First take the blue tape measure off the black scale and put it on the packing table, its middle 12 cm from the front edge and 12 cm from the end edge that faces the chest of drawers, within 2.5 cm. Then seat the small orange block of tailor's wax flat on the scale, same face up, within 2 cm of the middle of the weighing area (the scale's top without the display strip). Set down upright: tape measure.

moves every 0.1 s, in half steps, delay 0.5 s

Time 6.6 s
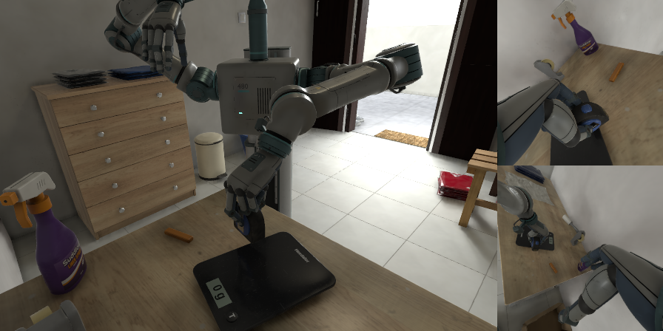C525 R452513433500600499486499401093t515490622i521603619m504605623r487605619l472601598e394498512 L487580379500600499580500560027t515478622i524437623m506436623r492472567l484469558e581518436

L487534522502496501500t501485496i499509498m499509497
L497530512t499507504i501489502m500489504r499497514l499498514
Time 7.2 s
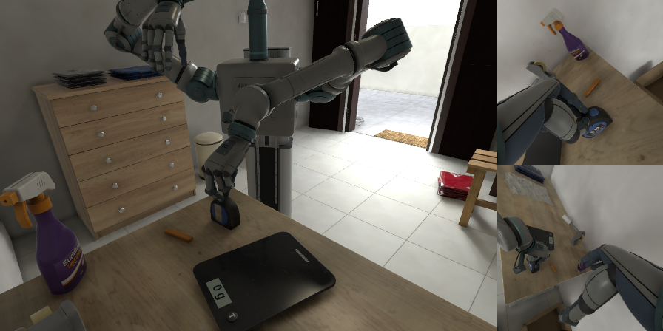C525 R452513434500600499486499401093t515490622i521603619m504605623r487605619l472601598e394498512 L474583399499600499569501572000t517460617i522446621m506447619r492471564l483470557e573509437

L499504495500500500500t498518506i499504499m502476508
R499502495 Lt498519506m502475508
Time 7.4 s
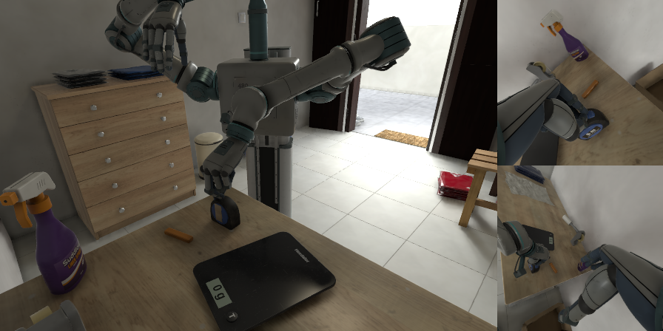C525 R452513434500600499486499401093t515490622i521603619m504605623r487605619l472601598e394498512 L474583400499600499569502572000t516459617i523445621m505449617r492470572l482469564e573508437

Lt499514504m501484505
Li500501500m499507499
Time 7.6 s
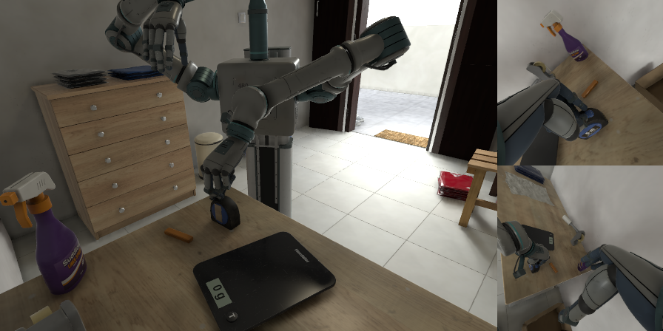C525 R452513434500600499486499401093t515490622i521603619m504605623r487605619l472601598e394498512 L474583401499600499569501572005t516459618i524433624m506446618r491469578l482468570e572508437

Lm499514497
Lt500504501m499513497
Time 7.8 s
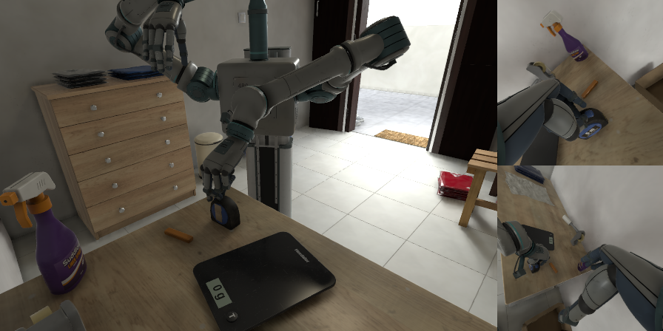C525 R452513434500600499486499401093t515490622i521603619m504605623r487605619l472601598e394498512 L474583401499600498569502572010t516462619i524432624m506441619r491469578l482468570e572508437

L503514495t500499500
Lt500493499
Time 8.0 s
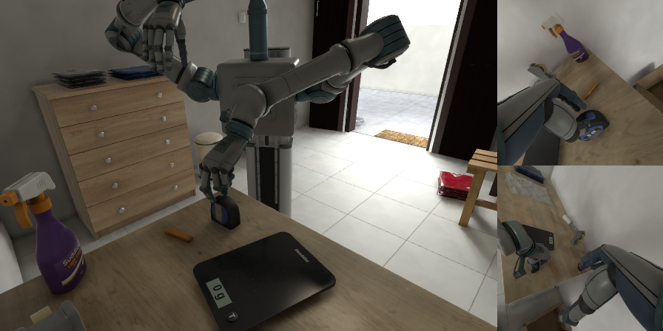C525 R452514434500600499486499401093t515490622i521603619m504605623r487605619l472601598e394498512 L473582400499600498569502572027t515471622i523435623m507422626r491469579l482468570e572507437

Lt500489498
Lt500487497
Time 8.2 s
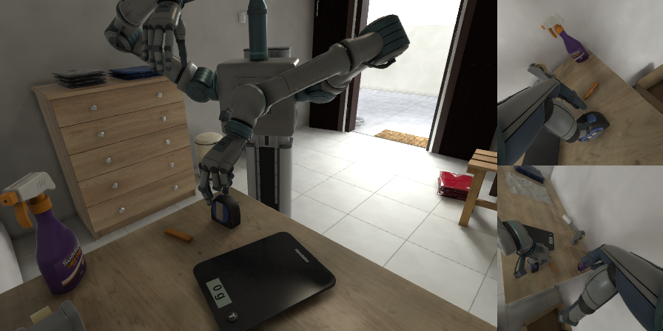C525 R452513434500600499486499401093t515490622i521603619m504605623r487605619l472601598e394498512 L473582401499600498569502572032t514477624i523435623m507426626r491469579l482468570e572507437

L497512489t500487497
L490510485t501490498
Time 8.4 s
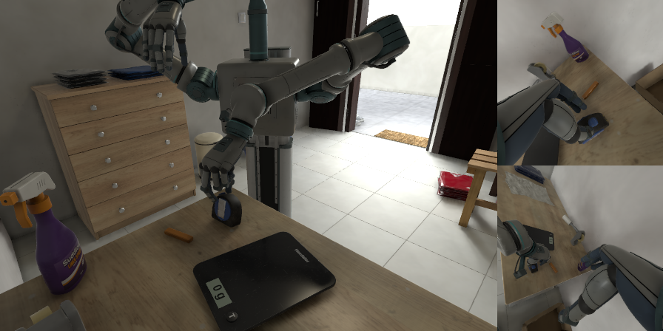C525 R452513434500600499486499401093t515490622i521603619m504605623r487605619l472601598e394498512 L474582401500600499569501572033t515484625i523436623m506435623r491469579l482468570e572507437

L490506485
L490500485t501496500
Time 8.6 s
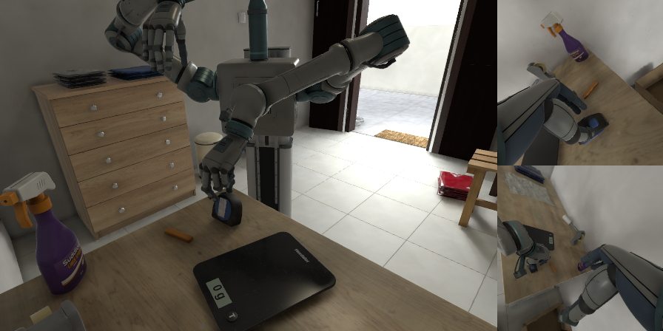C525 R452513434500600499486499401093t515490622i521603619m504605623r487605619l472601598e394498512 L474582401500600499569501572032t515482625i523436623m506435623r491469579l482468570e572507437

L495492490
L499486495t500500501
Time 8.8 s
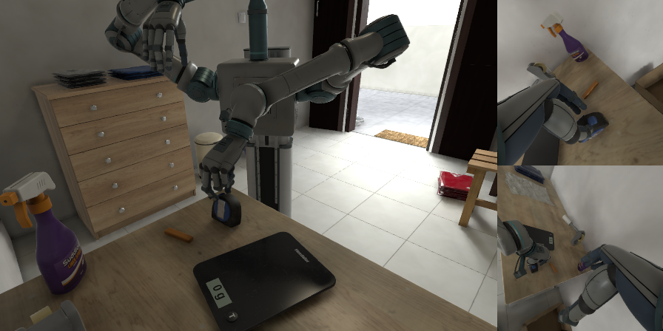C525 R452513434500600499486499401093t515490622i521603619m504605623r487605619l472601598e394498512 L474582400500600499569501572022t514472622i523436623m506435623r491469579l482468570e572508437

L501488498t500503500
Lt500503500
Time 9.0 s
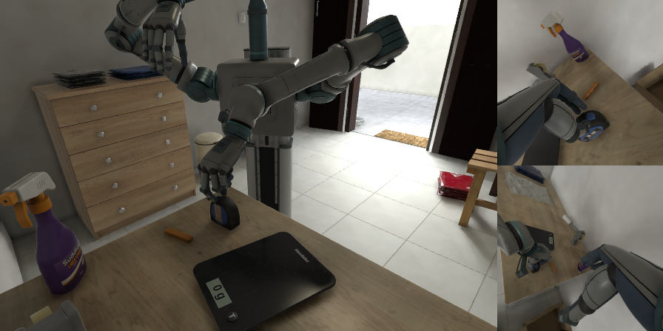C525 R452513434500600499486499401093t515490622i521603619m504605623r487605619l472601598e394498512 L472582399500600499569501572018t515469621i523436623m506435623r491469579l482468570e570508437

hold
hold
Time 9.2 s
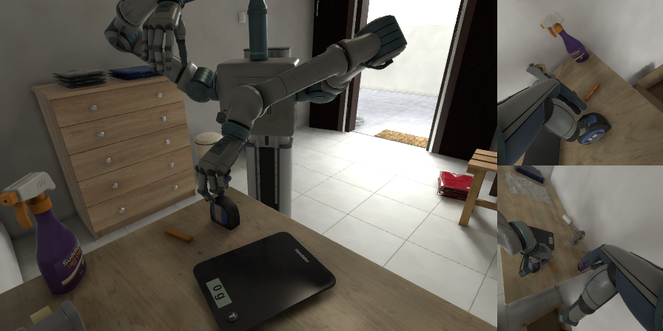C525 R452513434500600499486499401093t515490622i521603619m504605623r487605619l472601598e394498512 L471582398500600499569501572016t515466621i523436623m506435623r491469579l482468570e570508436

L500500500
hold
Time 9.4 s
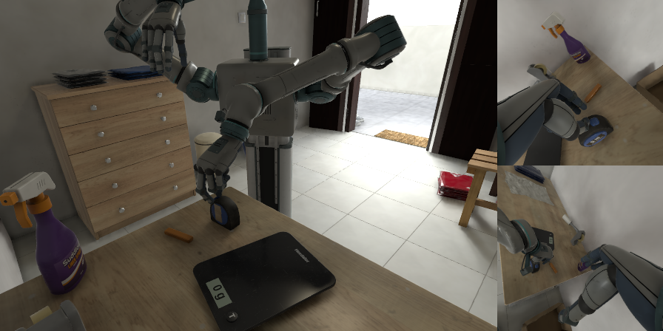C525 R452513434500600499486499401093t515490622i521603619m504605623r487605619l472601598e394498512 L471580397499600499569501572016t515466622i523436623m506435623r491469579l482468570e570507437

L502500501t500513500i500488500m500488499
L506500501t500519500i500482500m500482499
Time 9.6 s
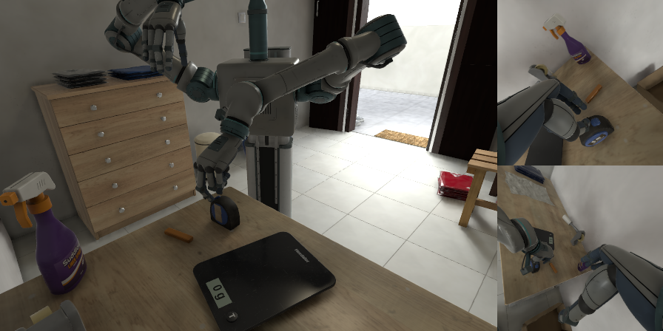C525 R452513434500600499486499401093t515490622i521603619m504605623r487605619l472601598e394498512 L471580397499600499569502572018t515468622i523436623m506435623r491469579l482468570e570507437

L512500503503498499500i500484500
L519498504503496499500t500509500m500492500
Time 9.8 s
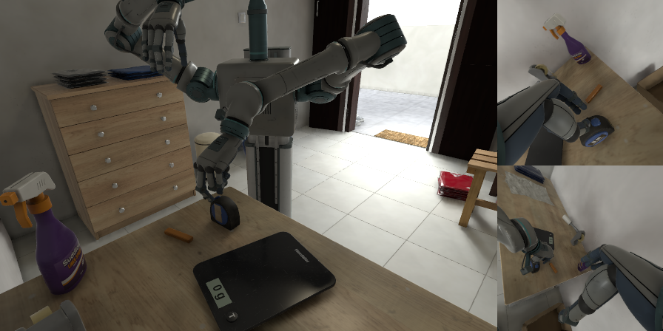C525 R452513434500600499486499401093t515490622i521603619m504605623r487605619l472601598e394498512 L471580397499600499569501572018t515469622i523436623m506435623r491469579l482468570e570507437

L519498504
L514502504500498500500
L510506503
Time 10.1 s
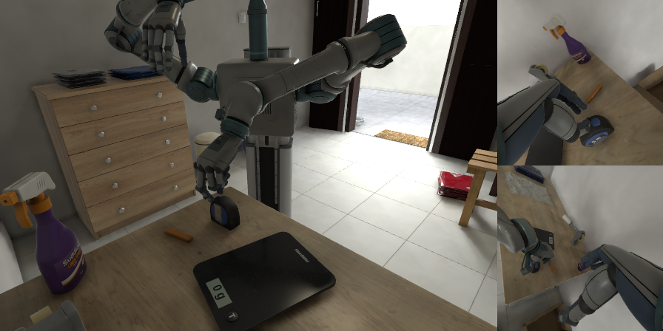C525 R452513434500600499486499401093t515490622i521603619m504605623r487605619l472601598e394498512 L472580398499600499569501572031t515475622i524429623m506429623r491469579l482468570e571507437

L504512500501498498500
L503518499e500510493
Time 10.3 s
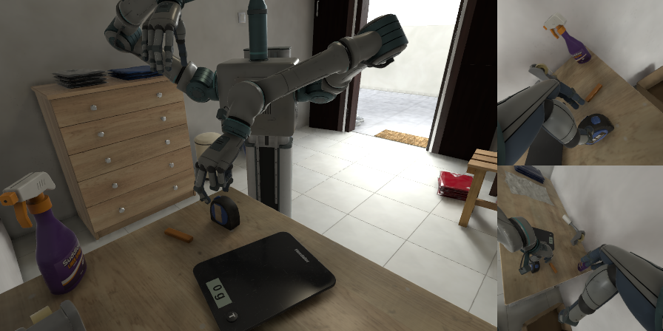C525 R452513434500600499486499401093t515490622i521603619m504605623r487605619l472601598e394498512 L473580398500600500568500573052t515486622i524419623m506418623r491469579l482468570e572507438

L500524500
L500526500
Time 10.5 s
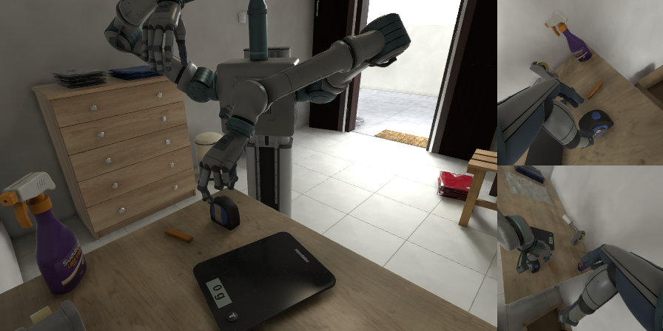C525 R452513434500600499486499401093t515490622i521603619m504605623r487605619l472601598e394498512 L476580399499600500567501574055t515488622i524417623m506417623r491469579l482468570e574507438

L500528500
L500526500
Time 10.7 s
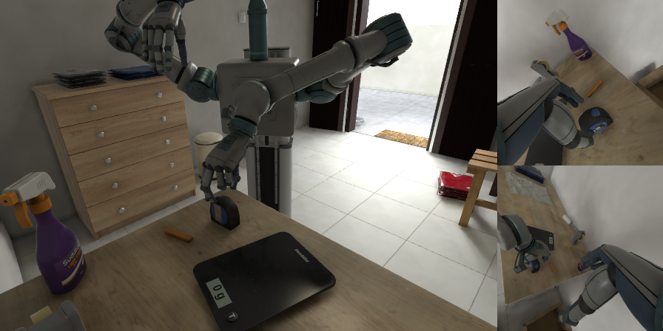C525 R452513434500600499486499401093t515490622i521603619m504605623r487605619l472601598e394498512 L476580399500600500567500574055t515488622i524417623m506417623r491469579l482468570e574507438

L500524500
L499516502
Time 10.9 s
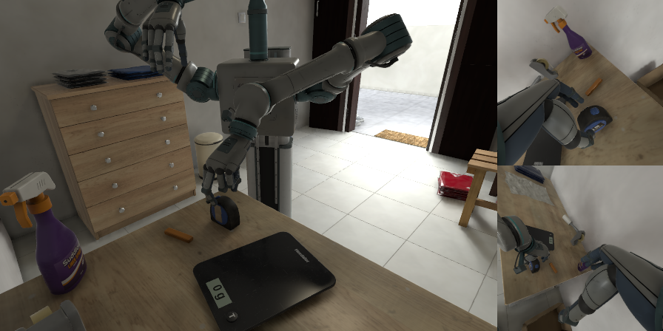C525 R452513434500600499486499401093t515490622i521603619m504605623r487605619l472601598e394498512 L476583399500600500567500574055t515488622i524417623m506417623r491469579l482468570e574508437

L500508500
hold
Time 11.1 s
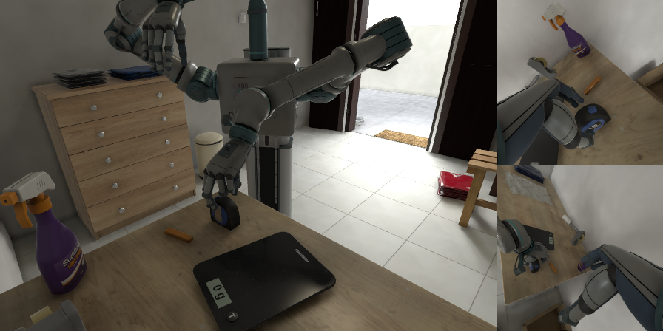C525 R452513434500600499486499401093t515490622i521603619m504605623r487605619l472601598e394498512 L476586399500600500567500574055t515488622i524417623m506417623r491469579l482468570e573509437

hold
hold
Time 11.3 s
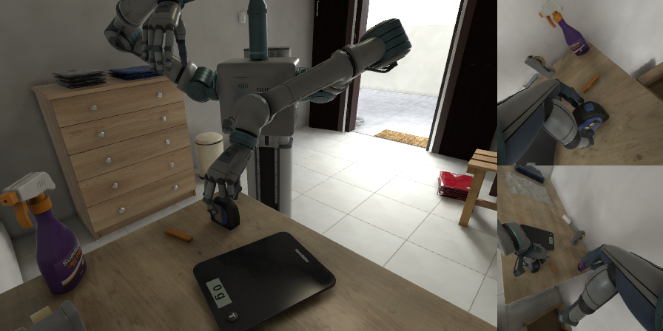C525 R452513434500600499486499401093t515490622i521603619m504605623r487605619l472601598e394498512 L476588399500600500567500574055t515488622i524417623m506417623r491469579l482468570e572510436

Lt500489500i500511500m500512500
hold
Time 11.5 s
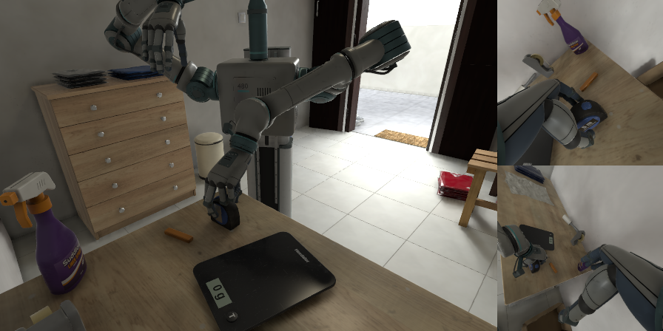C525 R452513434500600499486499401093t515490622i521603619m504605623r487605619l472601598e394498512 L476590399500600500567500574055t515488622i524417623m506417623r491469579l482468570e572510436

Lt500490500i500509500m500512500
Li500507500m500510500
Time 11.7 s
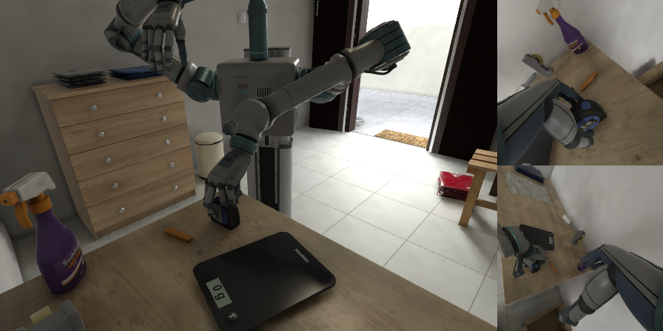C525 R452513434500600499486499401093t515490622i521603619m504605623r487605619l472601598e394498512 L476590399500600500567500574055t515488622i524417623m506417623r491469579l482468570e572510436

Lt500497500i500507500m500500499
Lt500496500i500507500m500498500
Lt500495498i500504499m500505498r500500499
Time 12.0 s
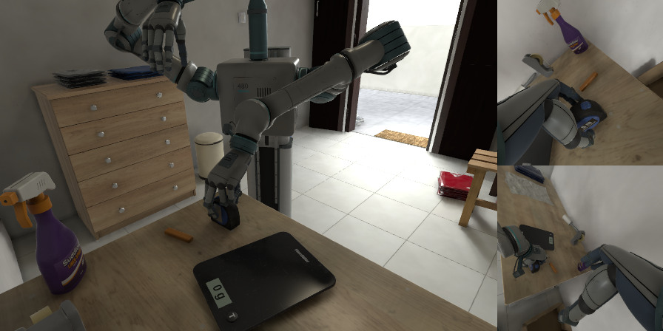C525 R452513434500600499486499401093t515490622i521603619m504605623r487605619l472601598e394498512 L476590399500600500567500574044t515483622i524423623m506423623r491469579l482468570e572510436

Lt502481493i499511497m499514496r500501496l501500497
Lt504469487i497518495m499520493l502501496
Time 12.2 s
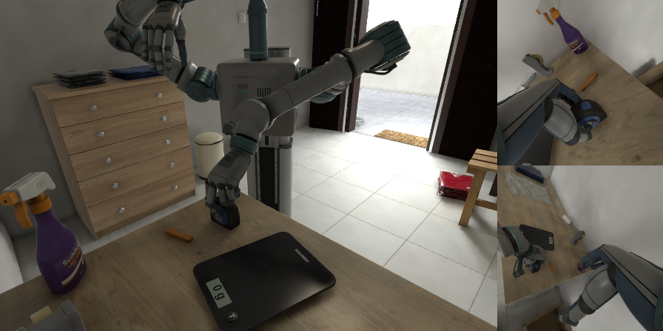C525 R452513434500600499486499401093t515490622i521603619m504605623r487605619l472601598e394498512 L476590399500600500567500574033t515477622i524428623m506429623r491469579l482468570e572510436

Lt505465485i497519494m499518493r500501496
Lt505464484i497519494m499518493r500501496l502500496
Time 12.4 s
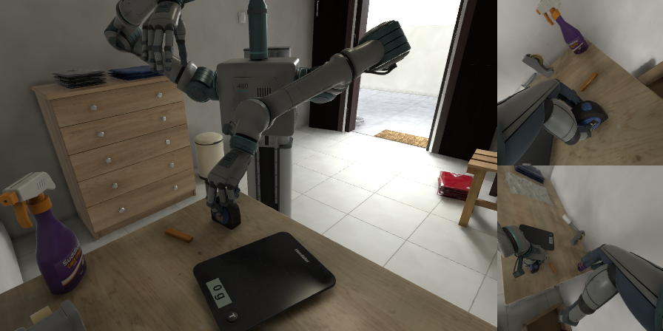C525 R452513434500600499486499401093t515490622i521603619m504605623r487605619l472601598e394498512 L476590399500600500567500574030t515476622i524432623m506430623r491469579l482468570e572510436

Lr500501496l502500496
L500494500t504464484r500501496l501501496
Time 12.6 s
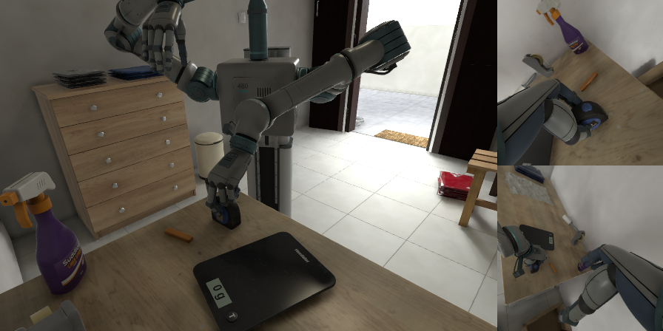C525 R452513434500600499486499401093t515490622i521603619m504605623r487605619l472601598e394498512 L476590399500600500567500574029t515476622i524432624m506432622r491469578l482468570e572510436

L499484502i498520494r500501496l501501496
L496484507
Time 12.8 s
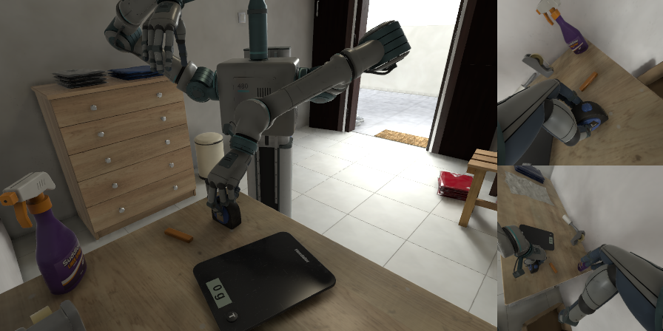C525 R452514434500600499486499401093t515490622i521603619m504605623r487605619l472601598e394498512 L476590399500600500567500574026t515475622i523434623m506434622r491469575l483469567e572510436

L492494514t503466485r500501496l500500497
L492504514i499519495m501517493r500501496
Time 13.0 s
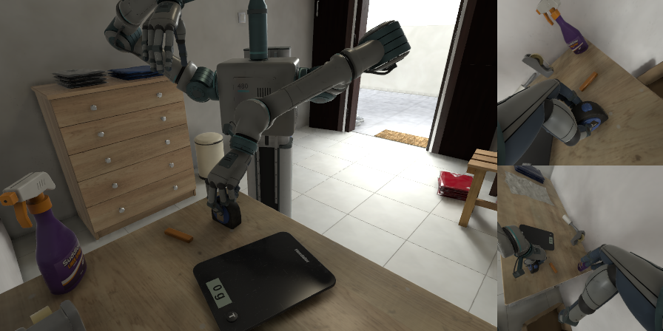C525 R452513434500600499486499401093t515490622i521603619m504605623r487605619l472601598e394498512 L476590399500600500567500574026t516475622i523434623m505435622r492470574l483469565e572510436

L496512507t502467486r500501496
L499512502r500500496l500499499
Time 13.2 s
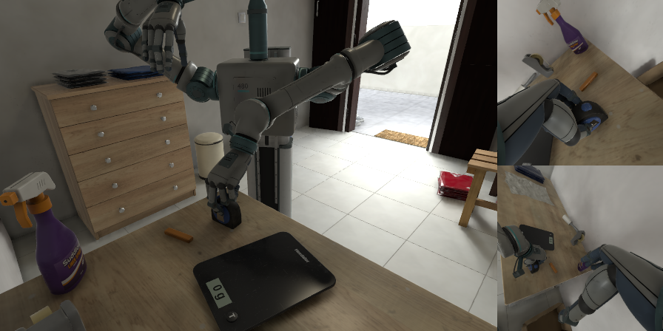C525 R452514434500600499486499401093t515490622i521603619m504605623r487605619l472601598e394498512 L476589399500600500567500574026t516475622i522434623m505435623r492471572l484470562e572509436

L500506500t502468487i498518495m499517493
Lt502470487i498516495m499516493
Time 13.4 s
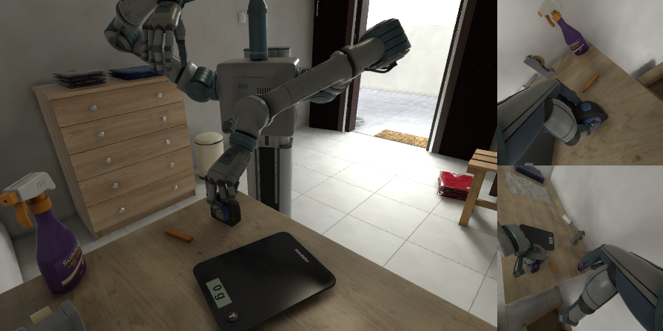C525 R452514434500600499486499401093t515490622i521603619m504605623r487605619l472601598e394498512 L476588400500600500567500574026t516475622i522434623m505435623r492471570l484470560e572509436

Lt502471489m499515494r500499497
L501502498i497515496
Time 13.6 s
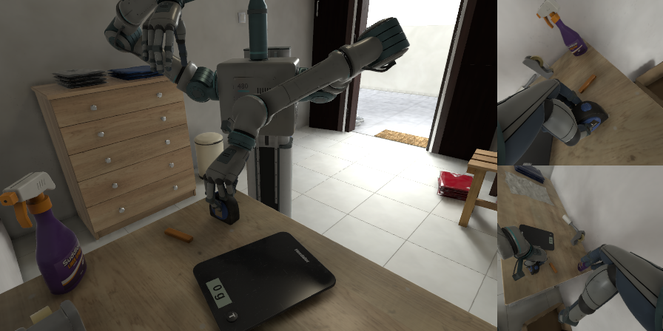C525 R452513434500600499486499401093t515490622i521603619m504605623r487605619l472601598e394498512 L475589401500600500567500574026t516475622i523434623m506434623r492472568l483470558e571509436

L501504498t501485496i499507499m499508498r500500499
Lt500499500i500500501m499500500r500501501
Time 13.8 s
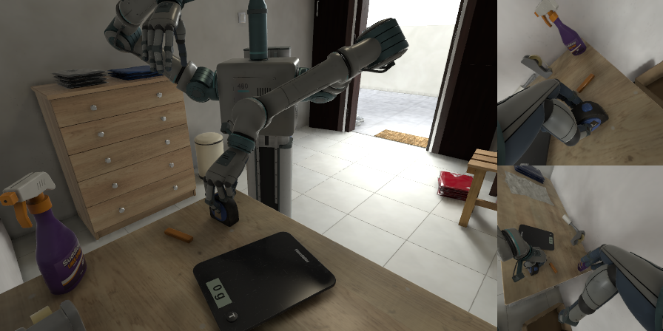C525 R452513434500600499486499401093t515490622i521603619m504605623r487605619l472601598e394498512 L475590401500600500567500574026t515475622i524434623m507434623r492472566l483469557e571509436

Lt500502500i501498500m500498500
Lt500504500i500496500m500496500
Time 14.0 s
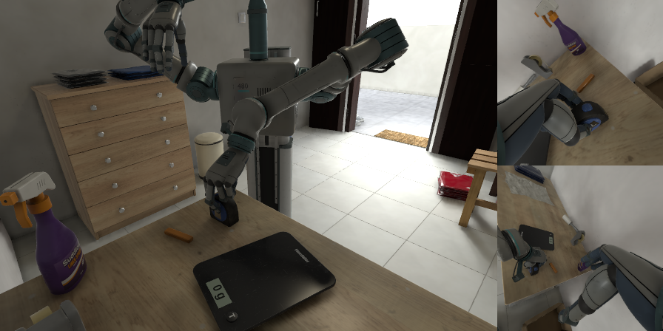C525 R452513434500600499486499401093t515490622i521603619m504605623r487605619l472601598e394498512 L475590401500600500567500574026t515475622i524434623m507434623r492472565l483469557e571509436

Lt500508499i500491499m501489499r500500503l500500502
Lt500511499i500486499m500486499r499499505l500500508
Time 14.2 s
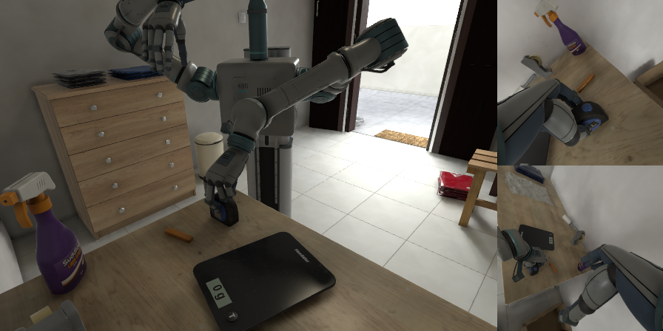C525 R452513434500600499486499401093t515490622i521603619m504605623r487605619l472601598e394498512 L475590401500600500567500574026t515476622i524434623m507434623r492471564l483469557e571509436

Lt500506500i499490499m500490500r500499506l500500506
Lr499497506l499499509
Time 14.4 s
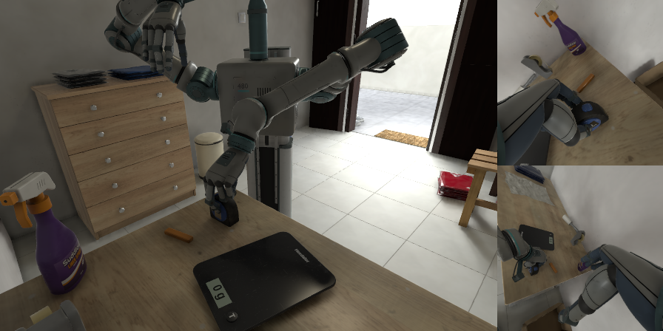C525 R452513434500600499486499401093t515490622i521603619m504605623r487605619l472601598e394498512 L475590401500600500567500574029t515477622i524433623m506433623r492472565l483469557e571509436

L500488500t500499500m500500501r500498505e506502501
L500468500t500499500m500501500r499498504l500499506
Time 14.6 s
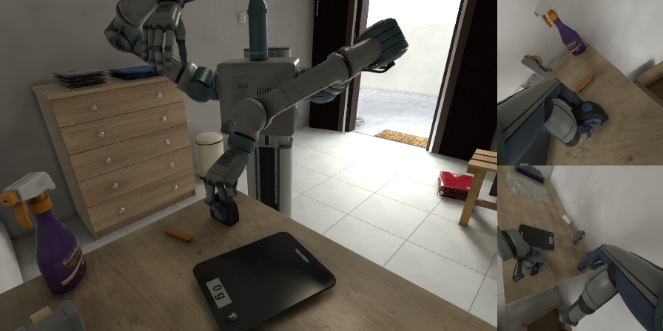C525 R452514434500600499486499401093t515490622i521603619m504605623r487605619l472601598e394498512 L475591401500600500567500574033t515479622i524431624m506431623r492472566l483469557e571509436

L498450499r500499503
L490434497500498500500
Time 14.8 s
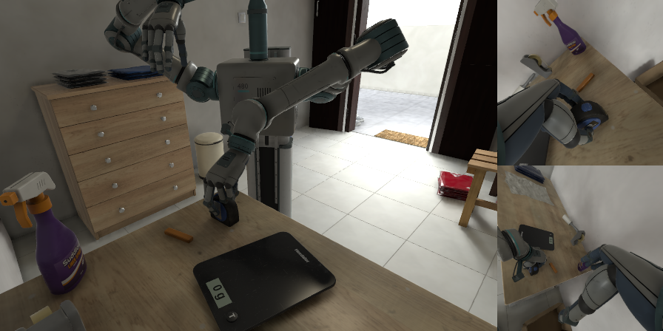C525 R452514434500600499486499401093t515490622i521603619m504605623r487605619l472601598e394498512 L475591401500600500567500574050t515486621i524422623m507421622r492471570l483469561e571509436

L473438483499494502500
L445460467499488502500l500499501e444488492
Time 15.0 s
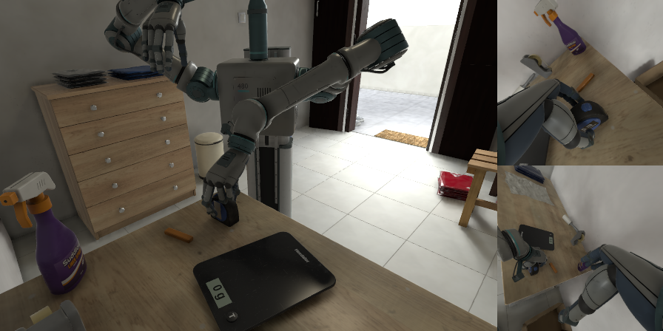C525 R452514434500600499486499401093t515490622i521603619m504605623r487605619l472601598e394498512 L475590401500600500567500574052t515486622i523419623m507419623r492469575l482469567e571509436

L425486455497484501500e417498483
L418508450497482501500e404506482
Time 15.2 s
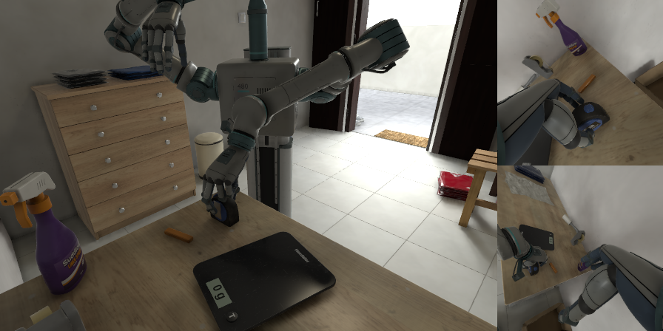C525 R452514433500600499486499401093t515490622i521603619m504605623r487605619l472601598e394498512 L475586401500600500567500574051t515486622i523419623m507420623r491469577l482468569e572507437

L425526457496484502500e411514486
L442548468496484502500e424524487
